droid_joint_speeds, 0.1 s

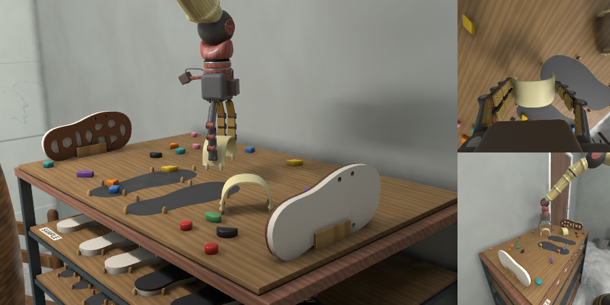R joints -7 49 18 65 0 47 71, 757 97 87, 0 0 -100, -89 -45 0, 95. Torso joints 349. Base. Camera -96 -752 369, 70 67 -24, 69 -72 -3

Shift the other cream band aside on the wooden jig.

[0.08, 0.58, -0.29, -0.69, 0.00, 0.41, -0.08, 0.36, 0.000, 0.000, 0.000, 0.00]
